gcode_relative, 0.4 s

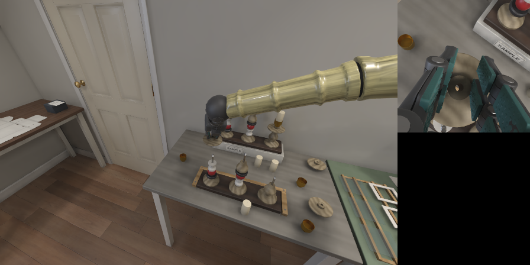R 736 97 269, 56 14 -82, 24 -97 0, 26. Base. Camera 136 20 695, 79 19 -58, 23 -97 0

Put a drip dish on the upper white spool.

G91 G1 X-49.5 Y-11.7 Z-3.7 A0.0 B0.0 C0.0 S0.5
